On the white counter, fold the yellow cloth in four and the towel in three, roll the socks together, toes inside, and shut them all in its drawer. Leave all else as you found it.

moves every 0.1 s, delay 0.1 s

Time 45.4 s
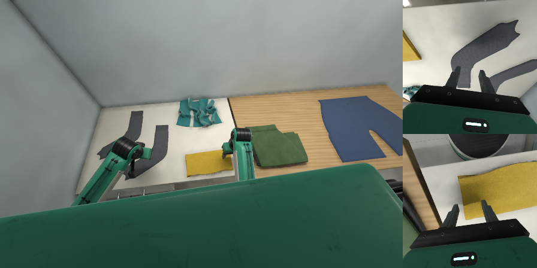C558 R540694335491600498402491484055e546653243 L428674329496596529400494506045e389641231

R501508499 L459494508498475492500
R501506499 L468495506499481494500
R501503499 L479496505500487497500
R501501499 L490497502500493499500
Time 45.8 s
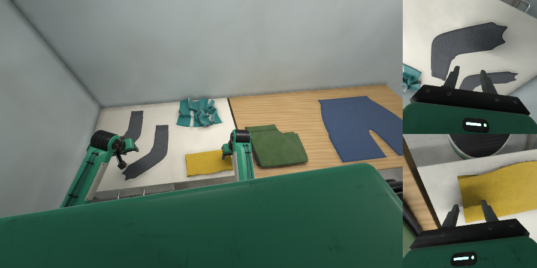C558 R540698335491600498402491484055e546653243 L411672333497597526405506470050e390641230

hold
hold
hold
hold
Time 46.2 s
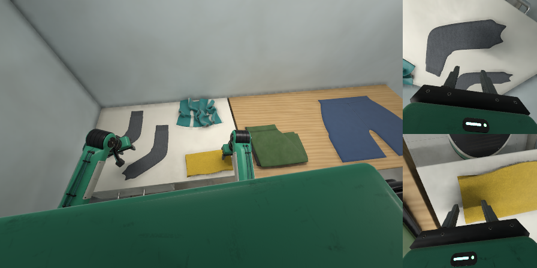C558 R540698335491600498402491484055e546653243 L408671333497597526407507464050e390641231

hold
R502500500 L503499500
hold
hold
hold
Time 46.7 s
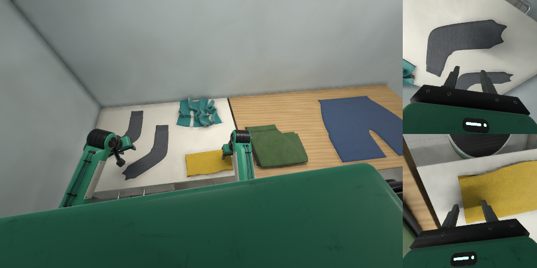C558 R540698335491600498402491484055e546653243 L408671334497597526407507464050e390641231

R501501499500500501500
R501504499
R501505500501500501500
R501504500
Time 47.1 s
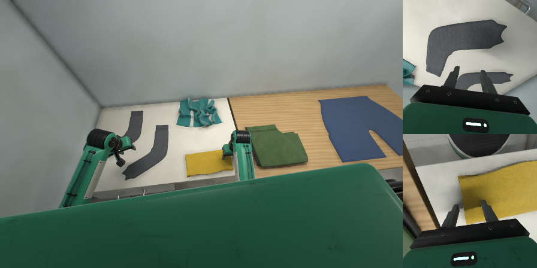C558 R540699335490599498402490484055e547653243 L408671334497597526407507464050e390641231

R501502499
R501502499
R499501499500500501488
R497500499500500502500
